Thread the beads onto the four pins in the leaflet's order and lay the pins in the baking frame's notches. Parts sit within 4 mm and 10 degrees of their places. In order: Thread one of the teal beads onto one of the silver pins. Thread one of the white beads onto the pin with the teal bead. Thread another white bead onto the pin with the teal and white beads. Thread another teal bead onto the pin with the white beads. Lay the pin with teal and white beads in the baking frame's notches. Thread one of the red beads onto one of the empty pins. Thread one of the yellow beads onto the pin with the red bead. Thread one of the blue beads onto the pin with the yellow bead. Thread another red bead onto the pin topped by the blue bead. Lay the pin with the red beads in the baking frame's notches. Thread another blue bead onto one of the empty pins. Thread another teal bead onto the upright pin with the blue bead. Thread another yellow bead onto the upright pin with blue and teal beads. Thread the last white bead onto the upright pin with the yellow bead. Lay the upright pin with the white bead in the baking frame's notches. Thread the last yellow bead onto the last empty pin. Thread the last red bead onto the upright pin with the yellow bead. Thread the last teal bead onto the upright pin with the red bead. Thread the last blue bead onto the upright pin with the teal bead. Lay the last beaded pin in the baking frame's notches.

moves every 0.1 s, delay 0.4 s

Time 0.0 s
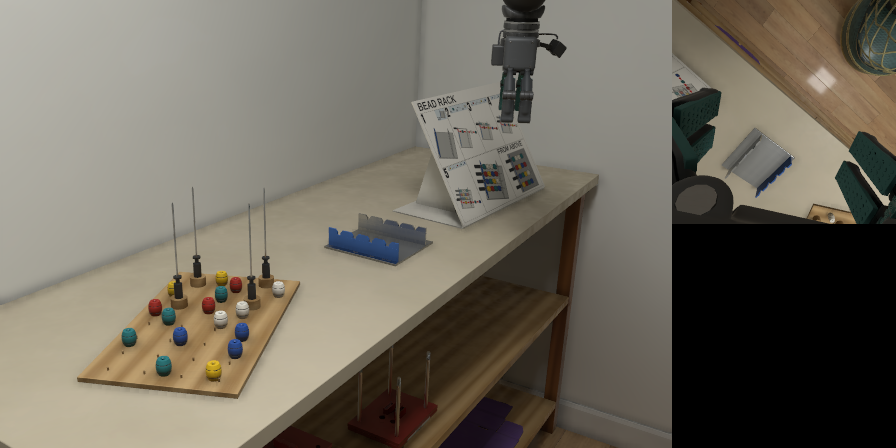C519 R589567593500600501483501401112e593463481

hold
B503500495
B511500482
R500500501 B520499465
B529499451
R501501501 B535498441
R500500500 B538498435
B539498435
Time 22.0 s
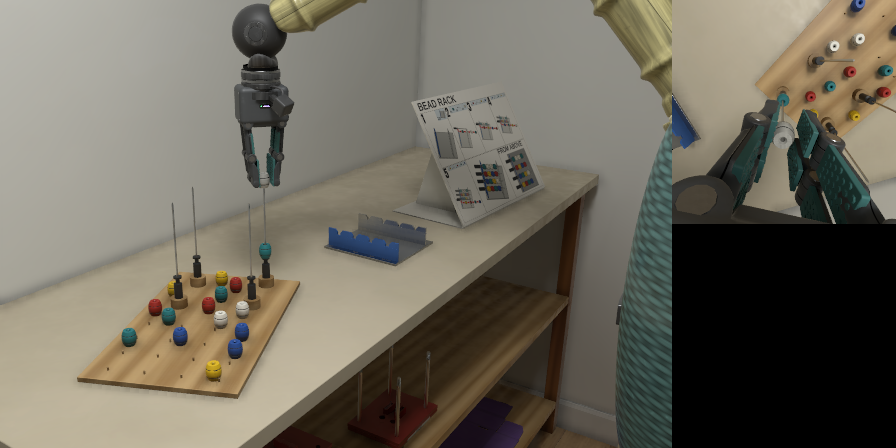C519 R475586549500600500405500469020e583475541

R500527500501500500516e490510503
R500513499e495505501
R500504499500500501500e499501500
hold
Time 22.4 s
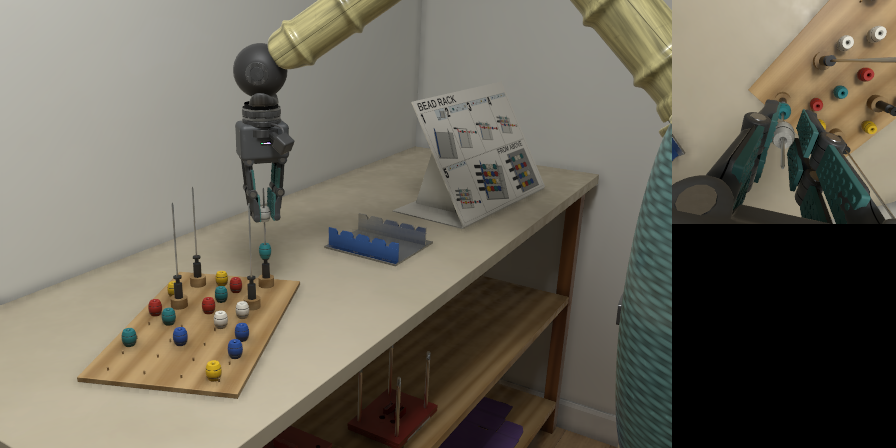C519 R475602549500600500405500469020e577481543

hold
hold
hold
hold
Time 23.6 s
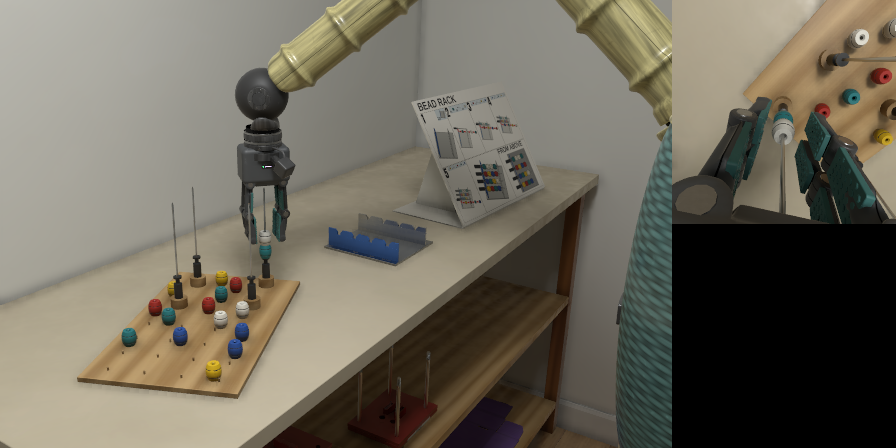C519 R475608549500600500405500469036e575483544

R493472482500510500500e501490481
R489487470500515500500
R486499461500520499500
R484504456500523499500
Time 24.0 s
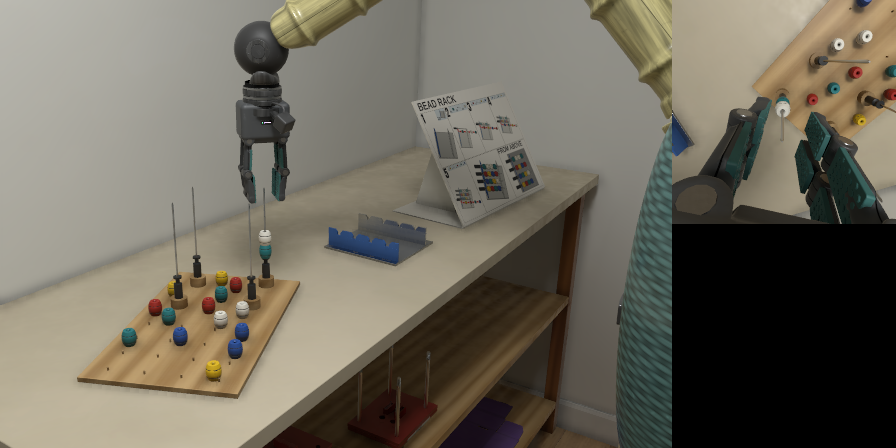C519 R475589549500600500405500470036e582476541

R484505455500523500500
R484505455500523500500e484502460
R485505457500523500500e484504462
R486509460500522500500e485506463
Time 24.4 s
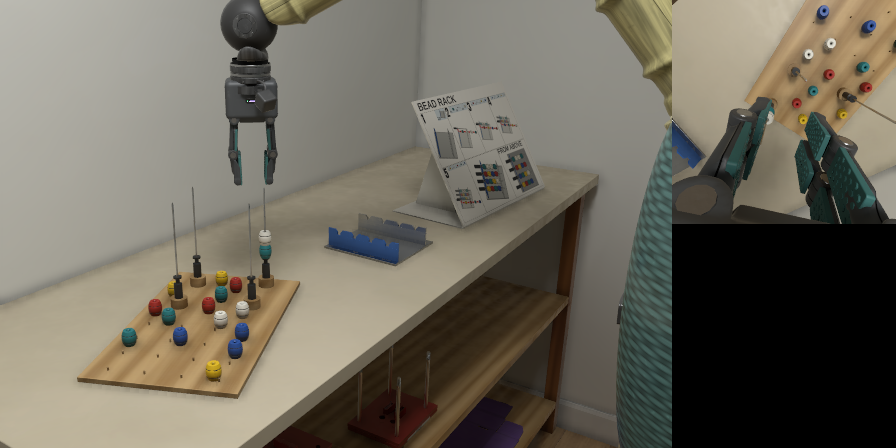C519 R471581537500600500400500491036e580472530

R489520470500516500500
R493532481500510501500e484512494
R497544492e484515512
R500548499e483518513
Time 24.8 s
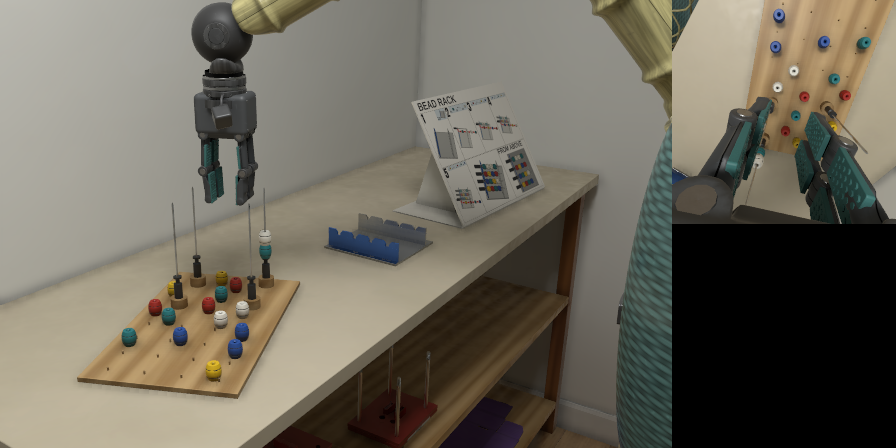C519 R464583518500600500403500526036e572473511

R500541500499500500500
R500528499
R501513500
hold
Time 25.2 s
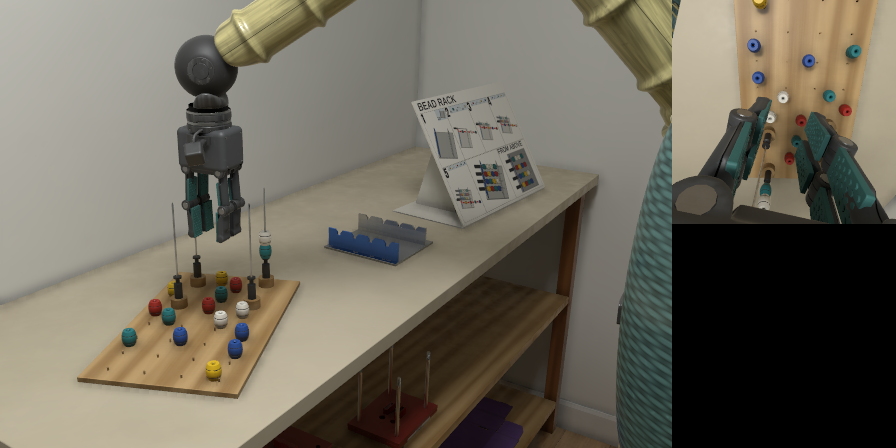C519 R460596509500600501409500542036e565479506

hold
hold
R500512500
R500525500
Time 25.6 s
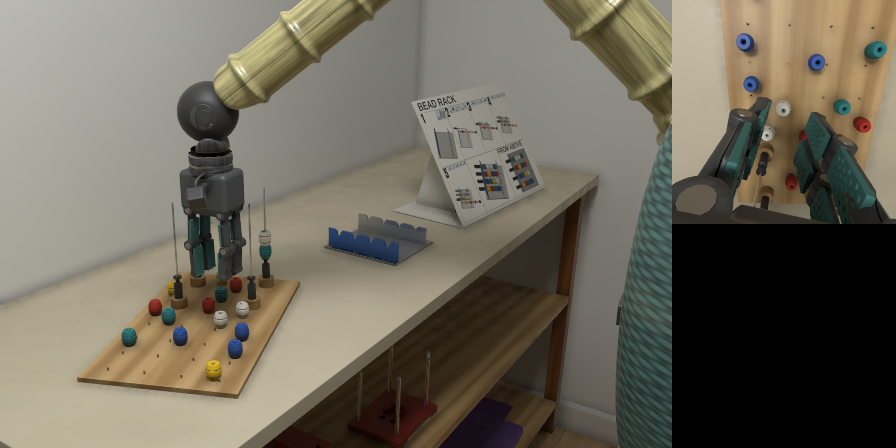C519 R460609509500600500409500542036e560484508

R500537500
R500542500
R500535500e486516503
R500523500e491511503
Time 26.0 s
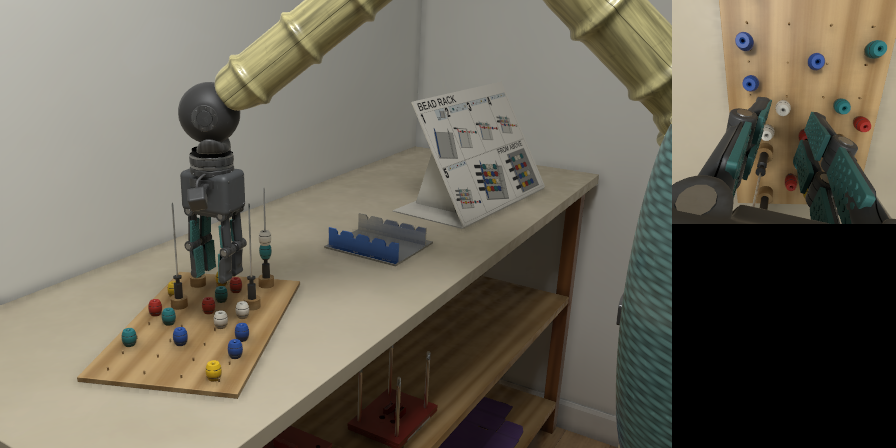C519 R460611509500600500409500542036e560484508

R500511500e496505502
hold
R500500500
R500500500500500500464
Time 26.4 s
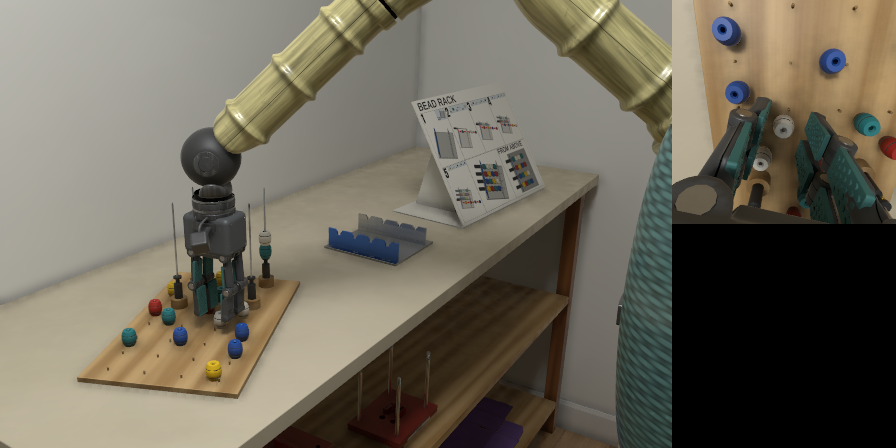C519 R460627509500600500409500542036e553492508

hold
R500500500
hold
hold
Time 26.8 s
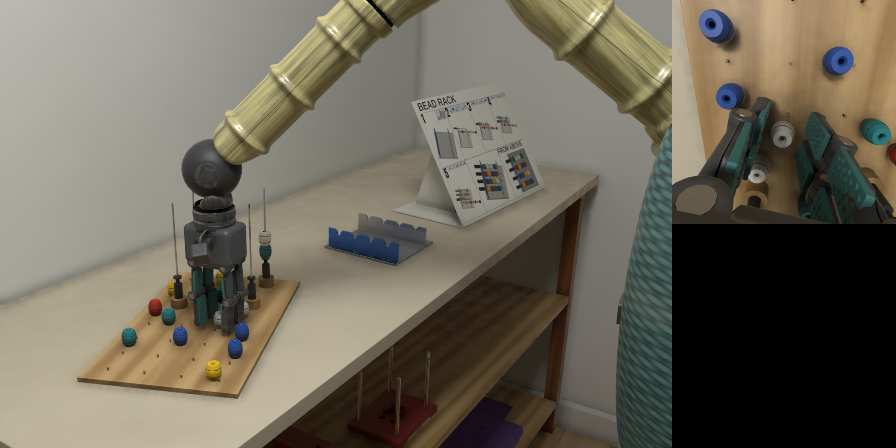C519 R460630509500600500409500542036e552493509

hold
R500489500
R500477500
R501462499
R501454499
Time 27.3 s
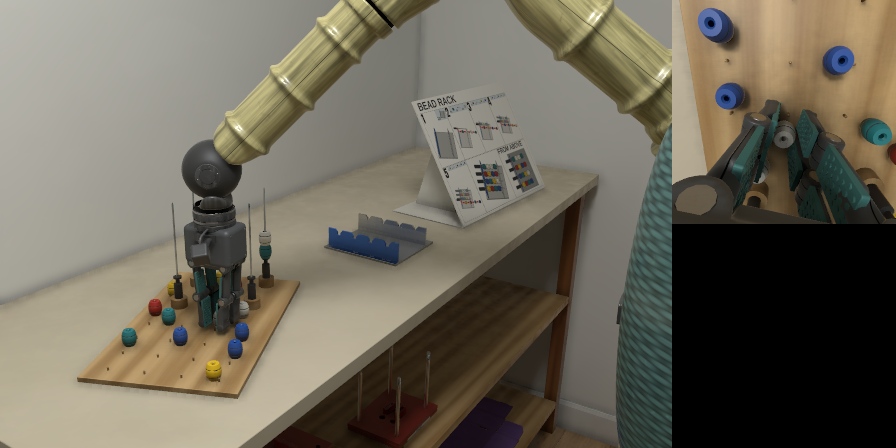C519 R460630509500600500409500542020e552494509

R500448500e521478500
R500447500e521479501
R501448501e520480500
R502449503e520482501
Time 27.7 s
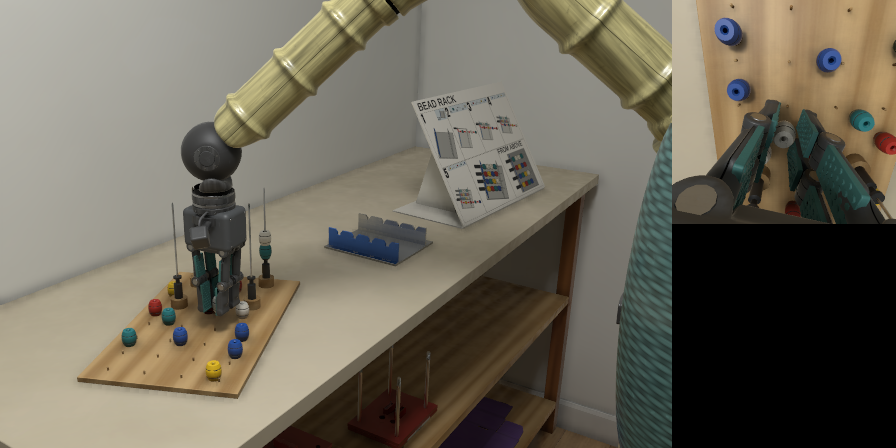C519 R460621509500600500409500542020e555489508

R505454512e520484506
R508460524e520485512
R513472536e519487520
R517483544e519490524
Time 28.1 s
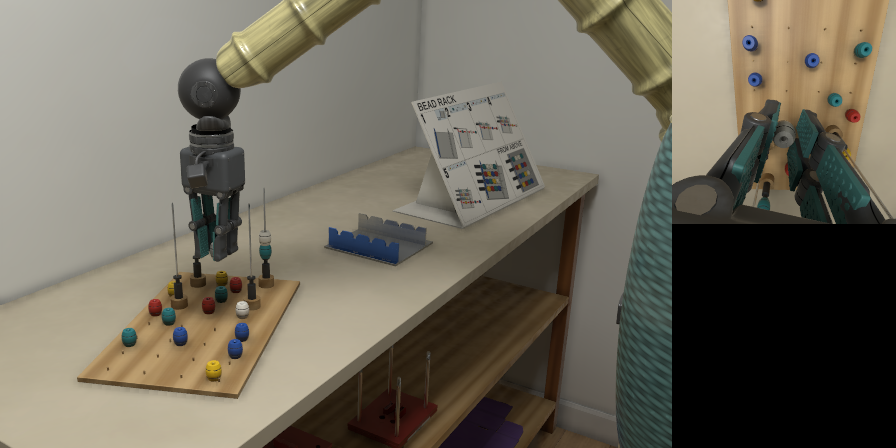C519 R461599509500600500409500542020e565479508

R519492547e517493526
R518494548e516495526
R517495547e516496525
R517496544e515497523
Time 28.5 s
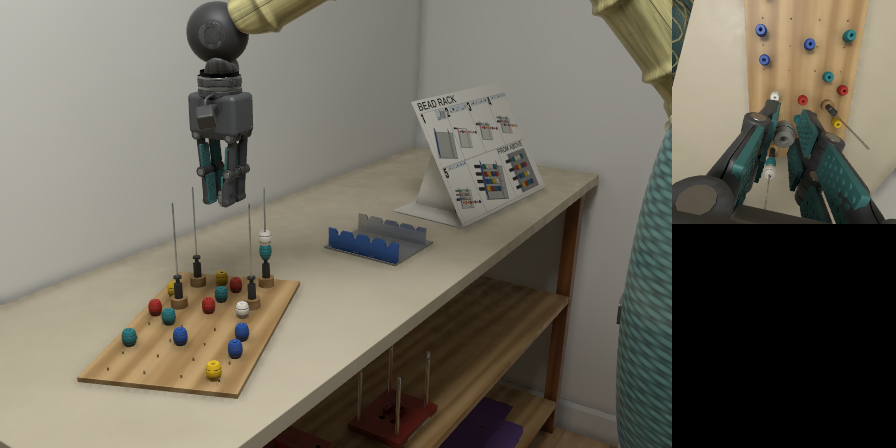C519 R464581519500600500409500542020e573472513

R514496535e512498518
R509497523
R504498510
R500499502
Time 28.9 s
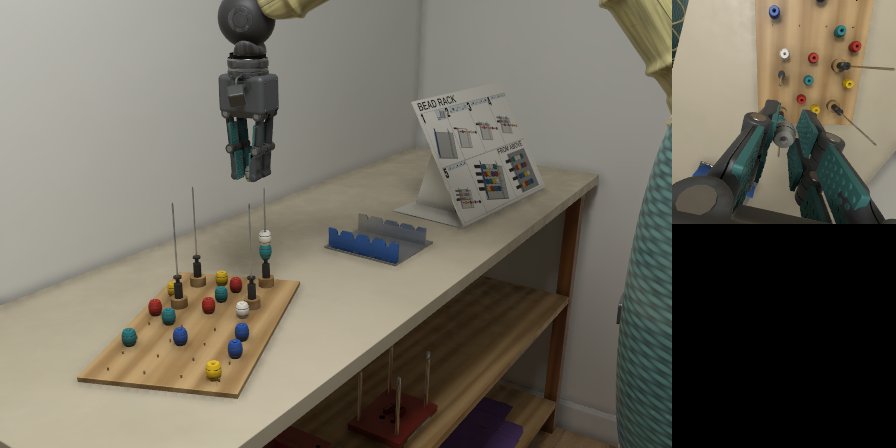C519 R472578539500600499409500542020e581470524

hold
R500500500
R500501500
R497508498
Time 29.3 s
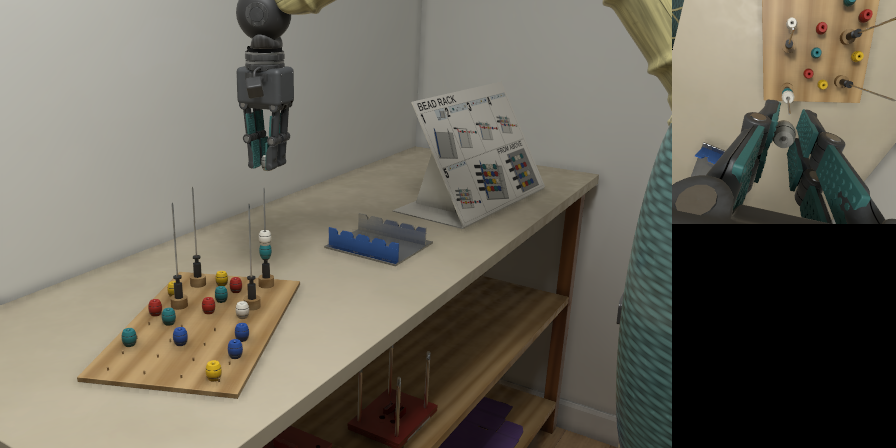C519 R476577550500600500409500542020e584470530

R495516497
R495519497
R498517498
R500518499
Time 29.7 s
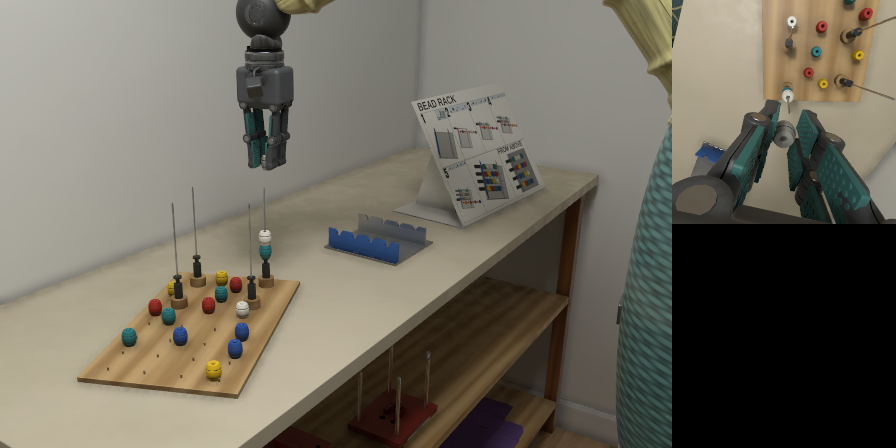C519 R476577550500600500409500542020e584470530

R500523500e493507505
R500533500e490510507
R500539500e487513506
R500534500
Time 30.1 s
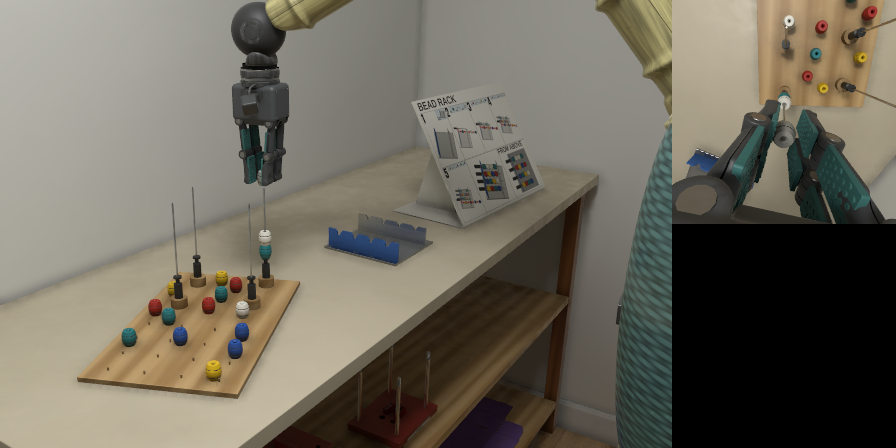C519 R475585549501600500409501542020e580472530

R500523499500500501516
R500511499
hold
hold
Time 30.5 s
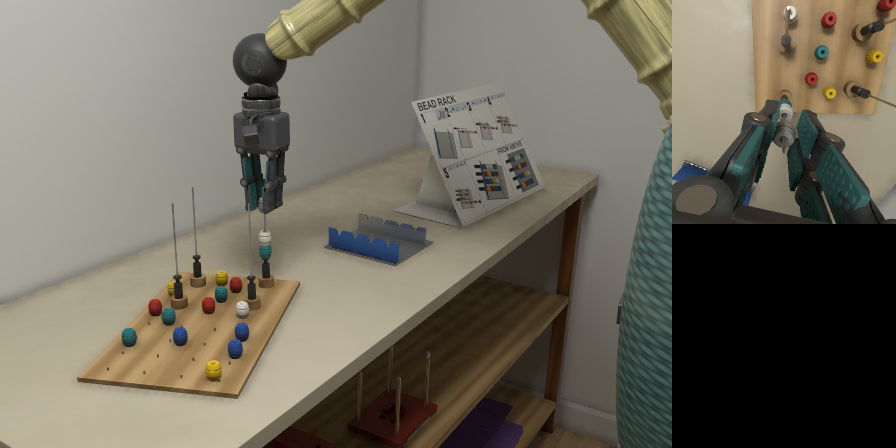C519 R475598550501600500409501542020e576477532

hold
hold
R501489500
R501478500
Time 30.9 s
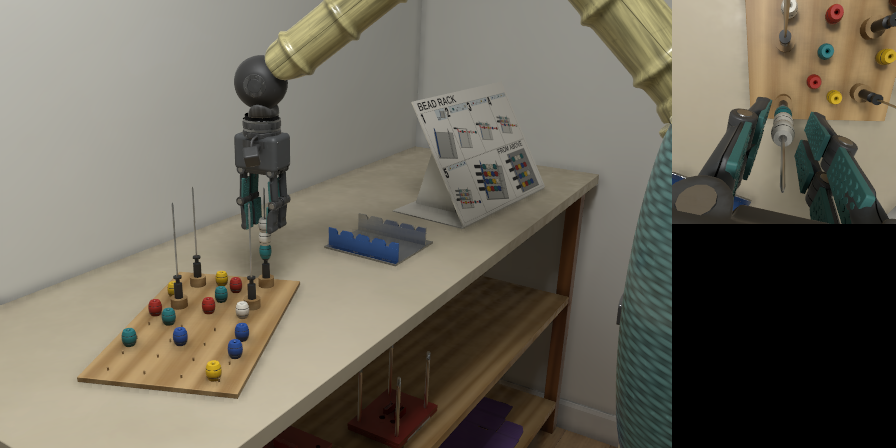C519 R474605549500600500409500542036e573479533

R500464500
R500456499e515486496
R498457497e514488496
R495465495e508492494
R487482488e496500491
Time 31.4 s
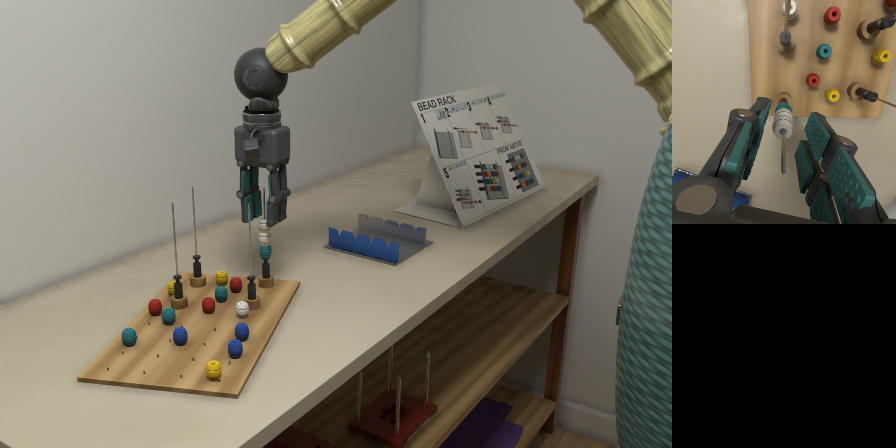C519 R475600550500600500409500542036e575477532

R479498481e484507489
R472512474e475515487
R468520471e470519485
R473528475e471521488
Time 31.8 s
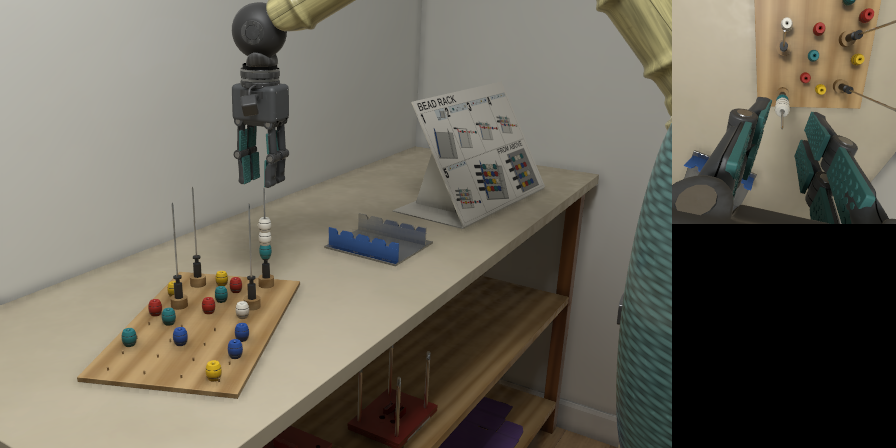C519 R474583549499600500409500542036e581472530

R480534481e474520492
R489541490e479519497
R496543497e483517502
R500536499e488513503
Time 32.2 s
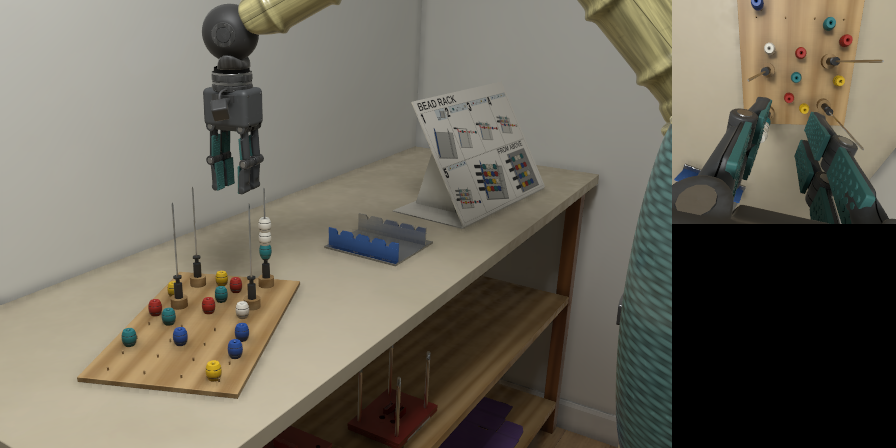C519 R463586538500600500409500542036e571477524

R501524500e492508502
R501511500e496504501
Re499501501
R500500500
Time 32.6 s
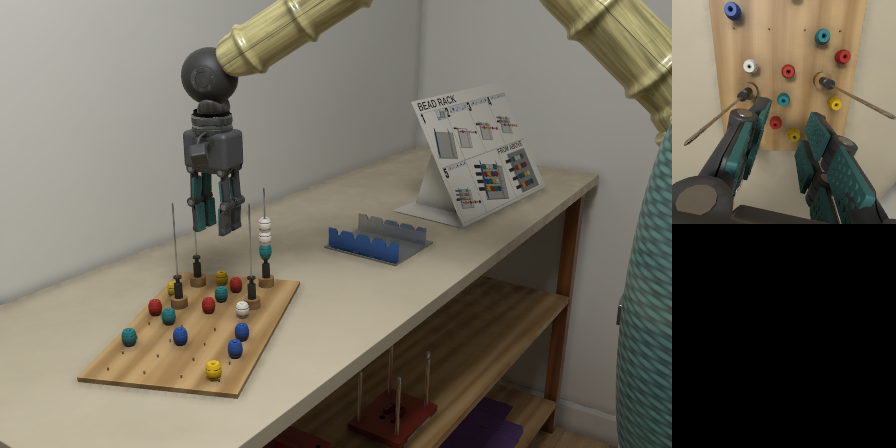C519 R457602533500600500409500542036e562486522

hold
R500502500
R500511500
R501523500
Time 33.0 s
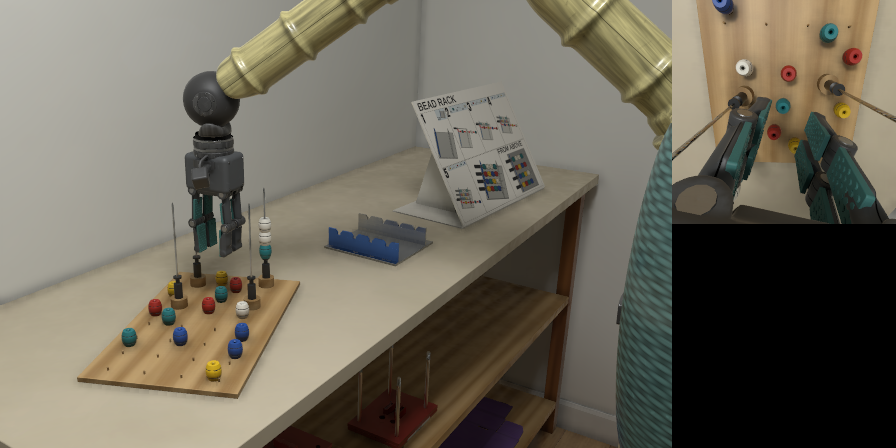C519 R457609533500600500409500542036e560488523

R501537500
R500543500e485520504
R500536499e487518504
R501523500e491511502
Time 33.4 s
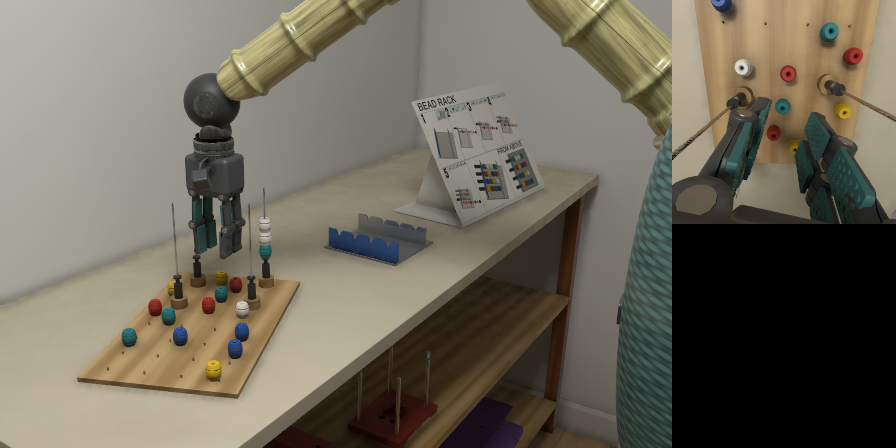C519 R457611533500600500409500542036e559489523

R501511500e496505501
Re498502500
R500501500
hold
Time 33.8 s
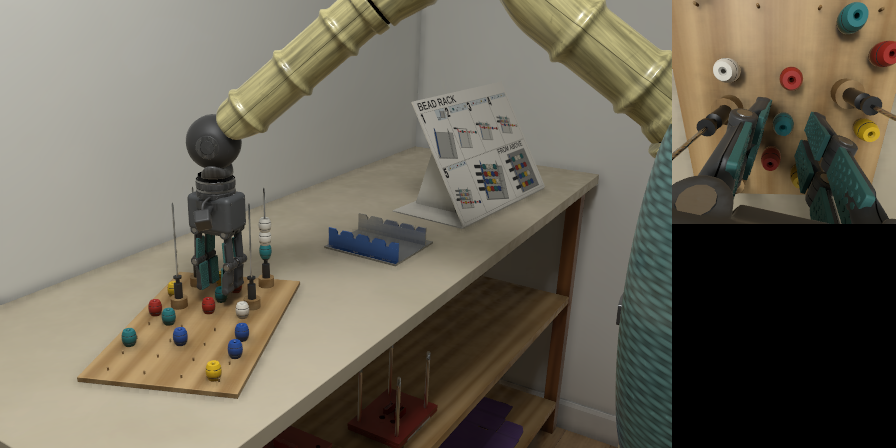C519 R457627533500600500409500542036e553496524

R500500499500500500464
hold
hold
hold
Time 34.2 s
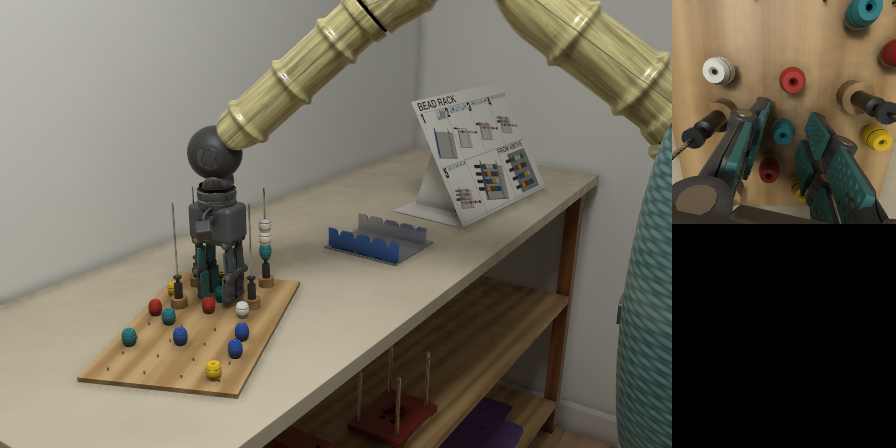C519 R457630533500600500409500542036e552498524

hold
hold
R501489500
R501476500
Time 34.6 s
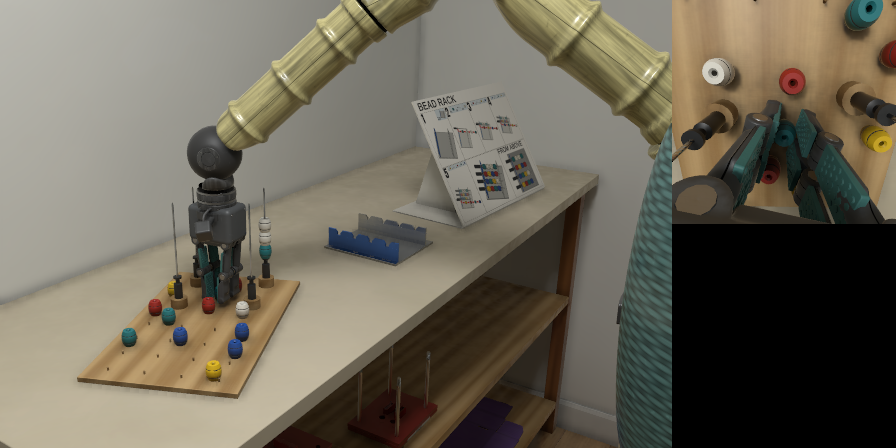C519 R457630533500600500409500542018e552498524

R501461500
R500453499e517480498
R500447500e519478498
R501447501500499499500e518480498
R504448503500494499500e520480503
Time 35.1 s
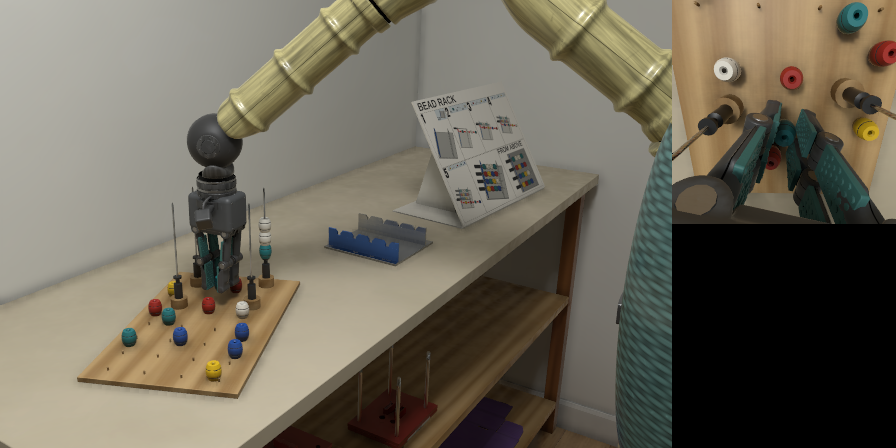C519 R457623533500600500409500542017e554495524

R508452507500489499500e522482509
R513460514500482500500e525483518
R518469519500475500500e527486526
R522478522500470500500e527490532
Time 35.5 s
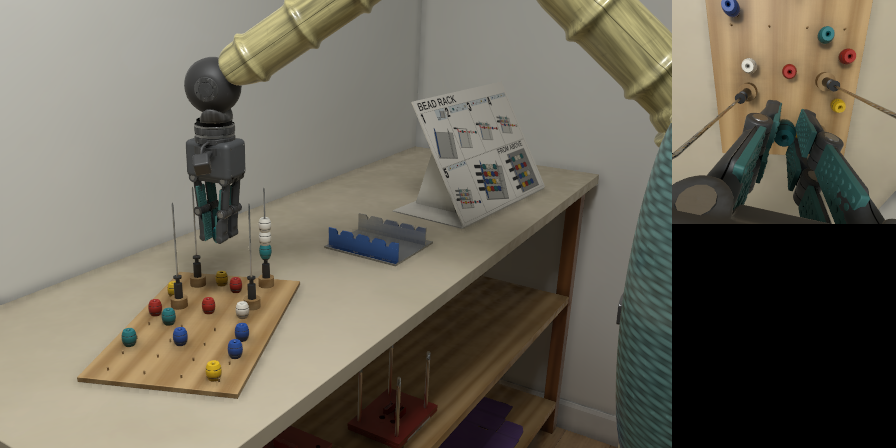C519 R458601533500600500408500540017e562485522

R523483522500469500500e527493534
R523485522500469499500e527495534
R522486521500470499500
R517490516500476500500
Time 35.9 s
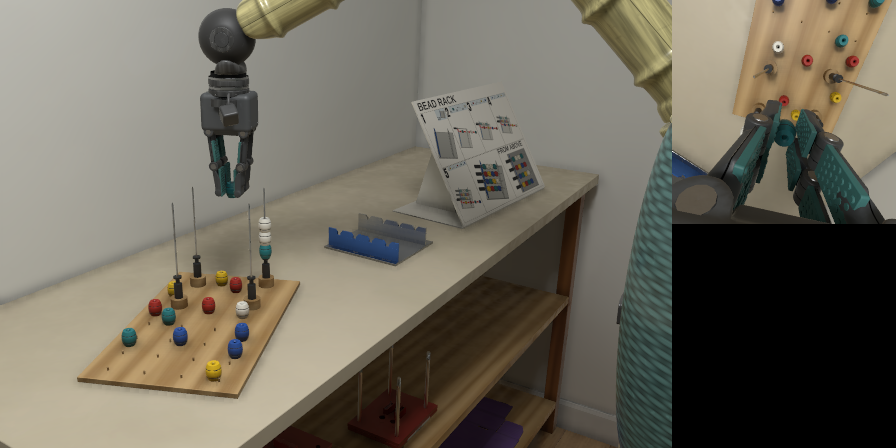C519 R464585540499600500401499510017e573478530

R511493511500485500500
R506496505500492499500
hold
hold
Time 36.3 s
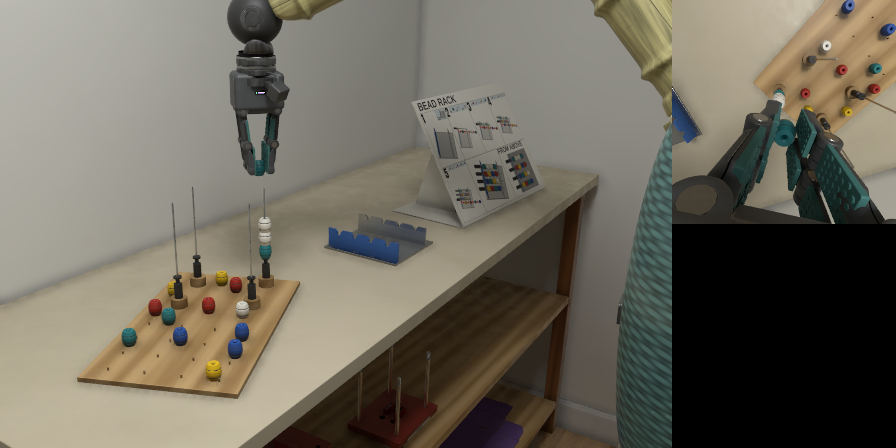C519 R474579549500600500406500465017e585475544

hold
R498509497
R496518494
R496521495
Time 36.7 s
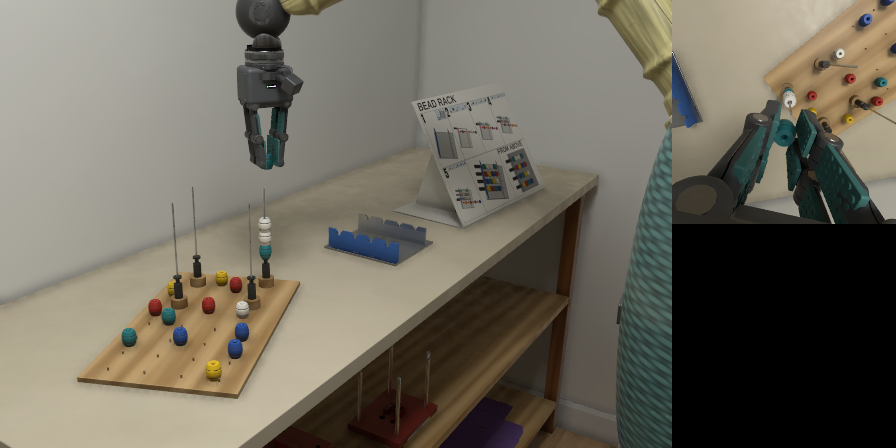C519 R476577551500600500410500456017e588475549

R498518498
R500523500500500501500e494508505
R501529500e492510506
R500530500e490510504
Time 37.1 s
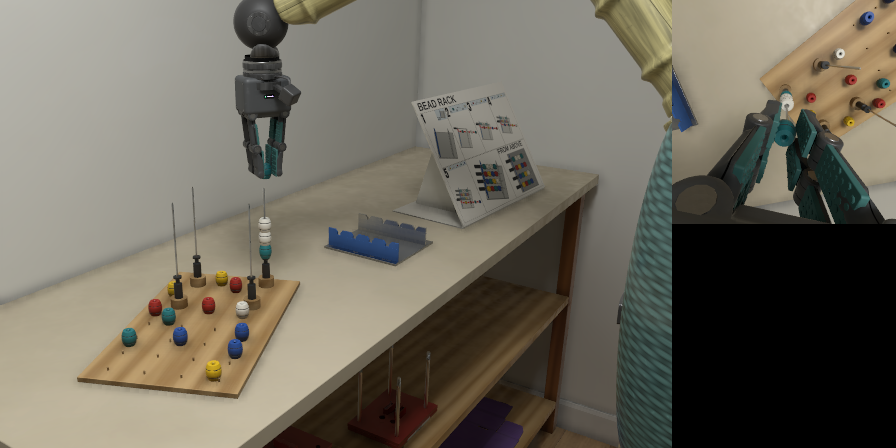C519 R475582550501600500410500456017e586476548

R499525499500500500514e491508503
R500513499
R501504500
hold
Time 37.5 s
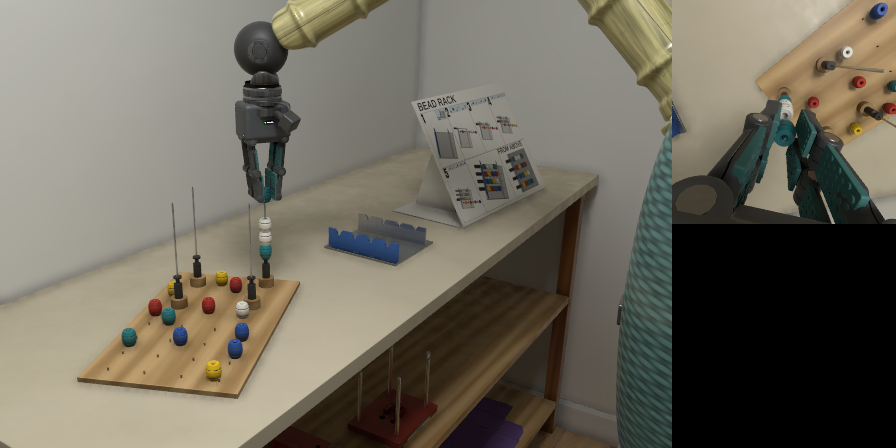C519 R475593550500600500410500456017e583480549

hold
hold
Re501503507
Re504509519
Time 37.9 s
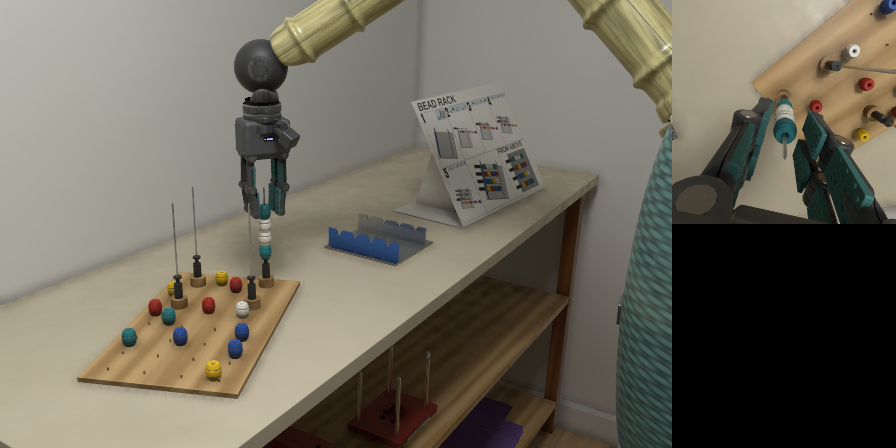C519 R475598550500600500410500456032e580482550

Re506515528
Re507518531
Re506519531
R500499499e505521531
Re505522530
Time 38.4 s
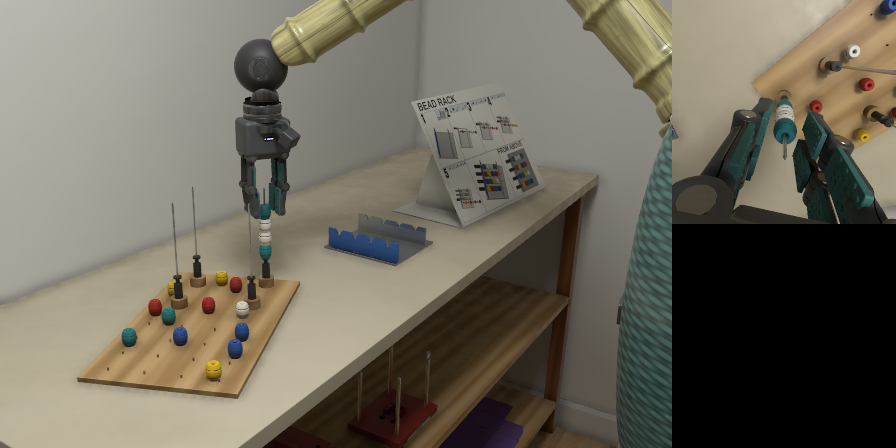C519 R475598550500600500410500456032e581483554

Re505524528
R500500500e504526528
R500494500501500501500e504516518
R500487500503500502500e505500504
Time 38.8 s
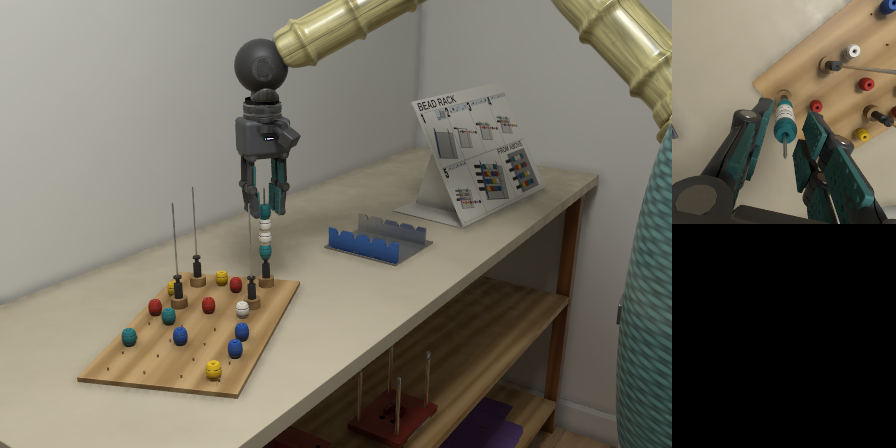C519 R475598550500600500410500456032e584492567

R501484498508500504500e506484490
R502486496514500507500e505472479
R502491496519500509500e504466470
R502494496521500510500e502465462
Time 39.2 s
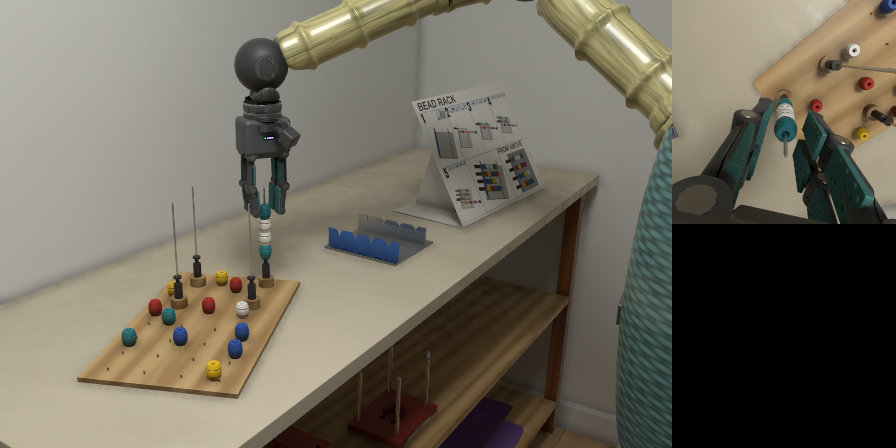C519 R475598550500600500410500456032e586501577

R503494496522500510500e500465456
R503494496522500510500e498467452
R503494496522500510500e495469447
R503494496522501511500e493473443
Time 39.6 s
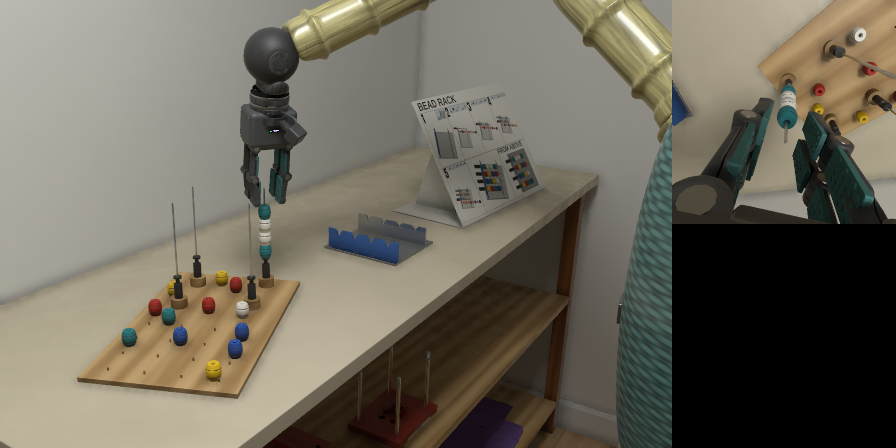C519 R475592549490598519410500456032e588490570

R502494496522501511500e491478443
R503494496522500510500e488487452
R503494496522500510500e486491454
R503494497522500511500e483495449
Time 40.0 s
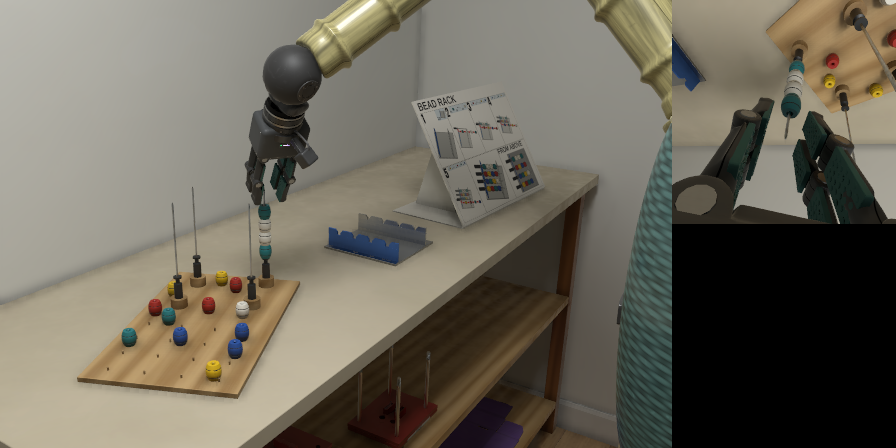C519 R476590548476584548410500456032e587477550

R502494495521500510500
R502494495521501510500
R502495497518501508500e481507466
R502497498513500506500e486509494
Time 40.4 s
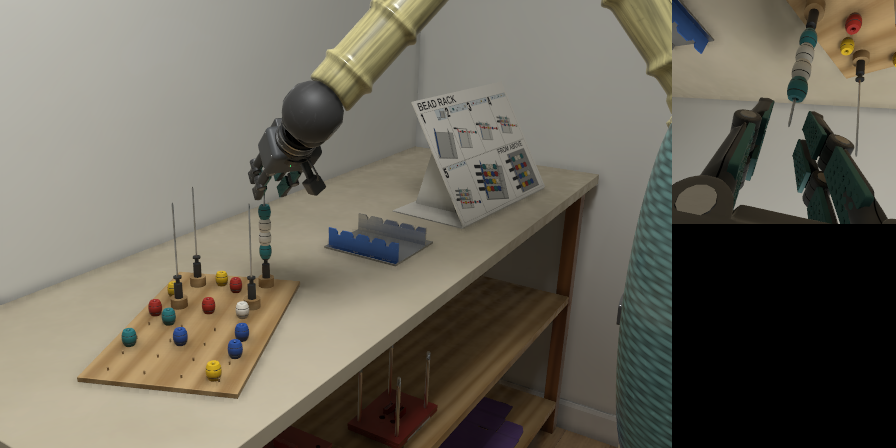C519 R478587546465560572410500456032e583470529

R502498499507500504500e491507506
hold
hold
hold
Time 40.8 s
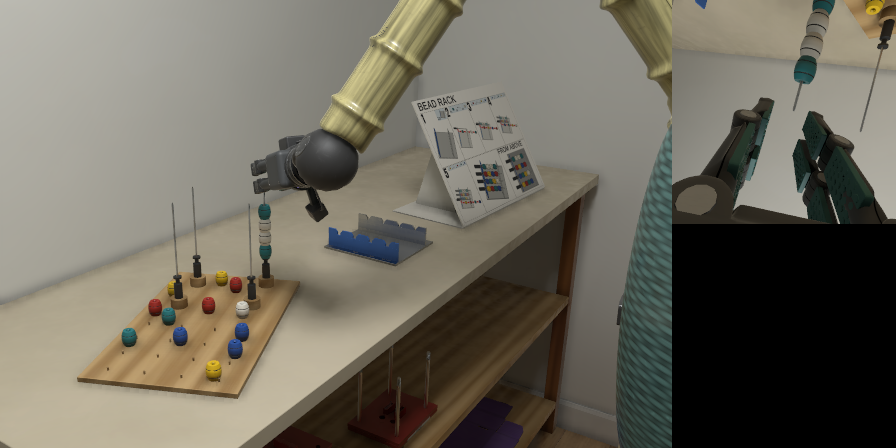C519 R478584544458531585410500456032e575471509

hold
R500500501
hold
R500500500
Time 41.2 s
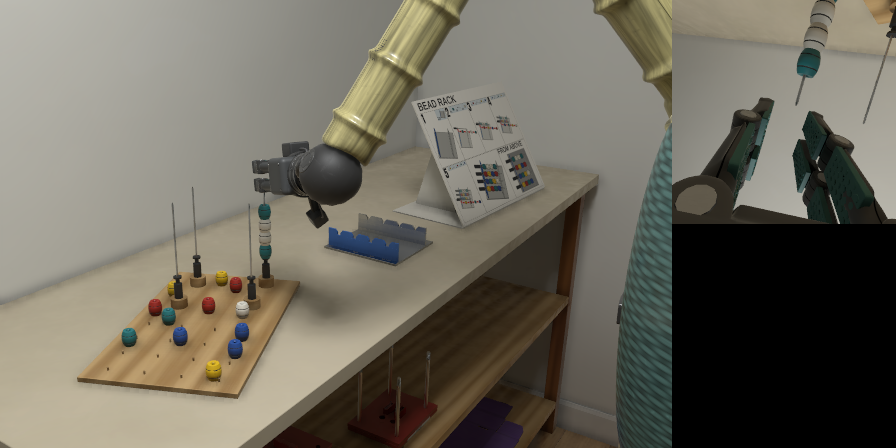C519 R479584544457524587410500456032e573472511

R500500501
hold
hold
R499501500501500500495
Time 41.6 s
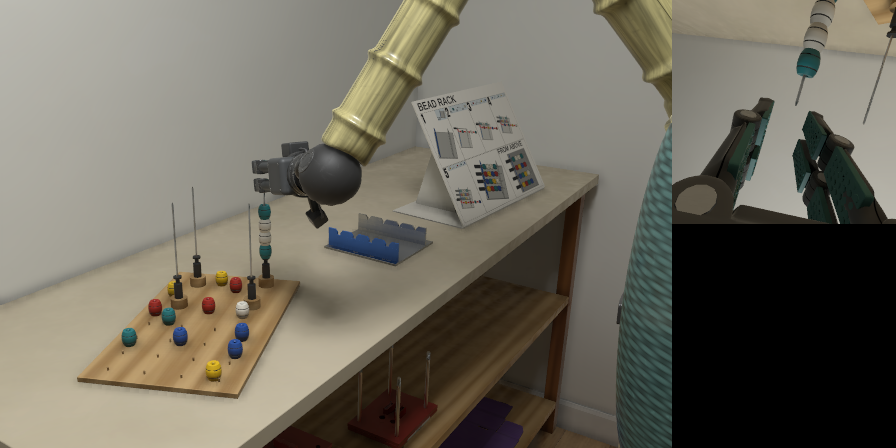C519 R479584544457524587410500456032e573473511

R495506504
R491510509500500500495
R490510512
R492506512
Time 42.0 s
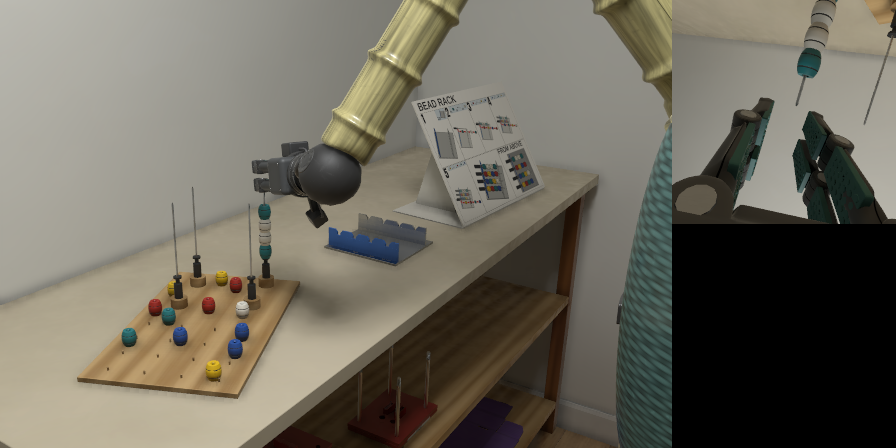C519 R479584545457524587410500456032e573473511

R496503507
hold
hold
R500499499500500500492
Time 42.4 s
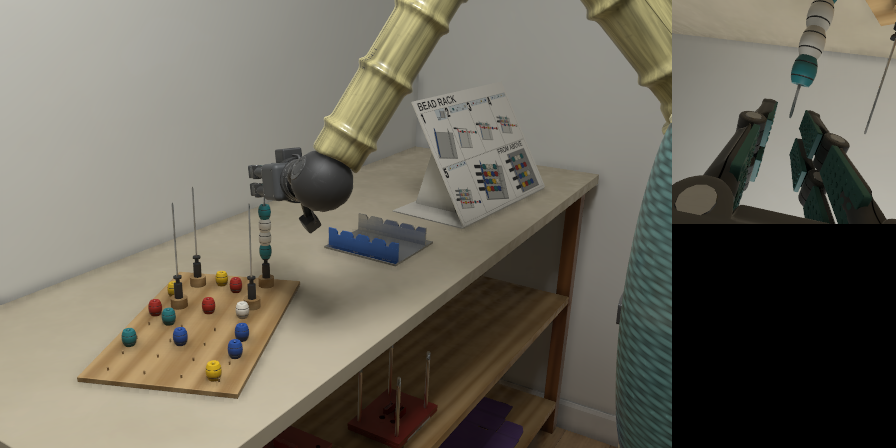C519 R476587548457524587410500456025e570476512

hold
hold
hold
R500500500500500500482
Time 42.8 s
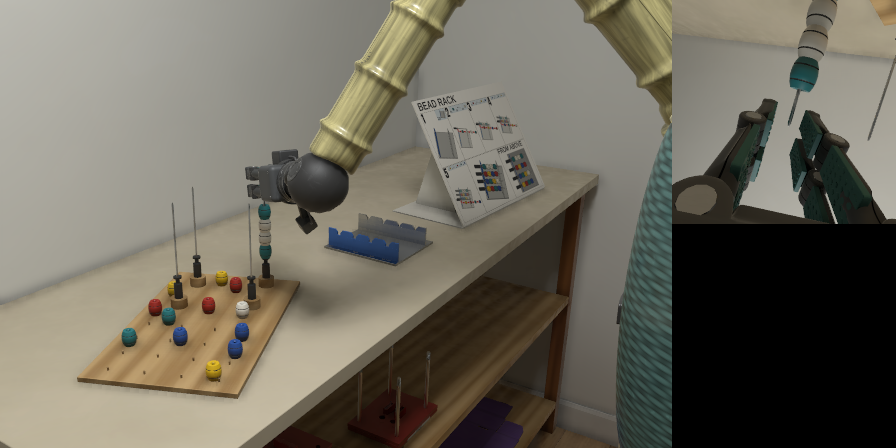C519 R475588550457524587410500456025e569476513

hold
hold
hold
hold
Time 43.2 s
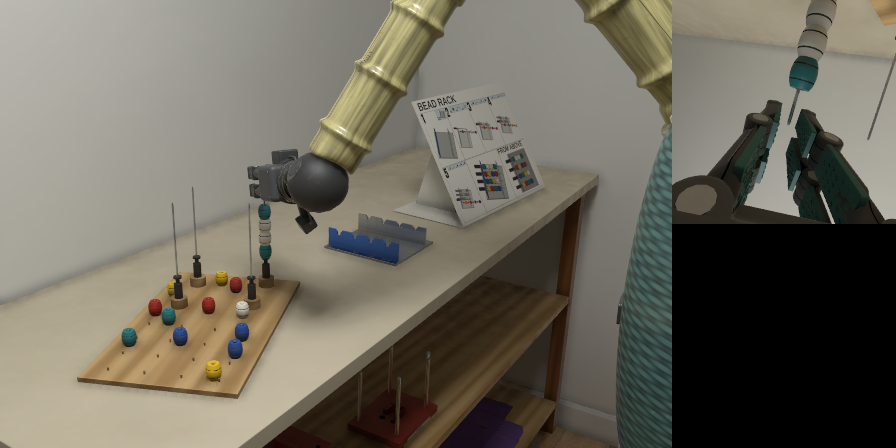C519 R475588550457524587410500456018e569476513

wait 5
R500491499e506496503
R501483500
R504480505498502499500
R507484511495504498500
R512494520490507496500
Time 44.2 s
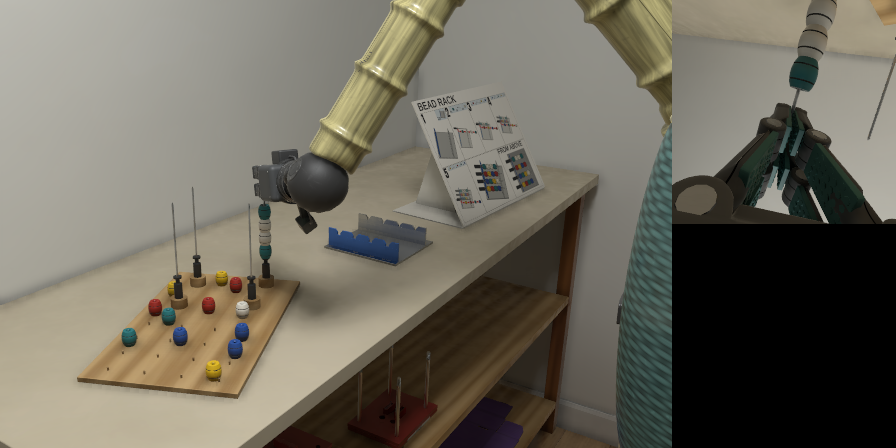C519 R475588550457524587410500456001e569476513

R517504527487509495500e518496536
R520510530485511494500e517501542
R520513531484511494500e517503543
R519514530484511496500e517505543
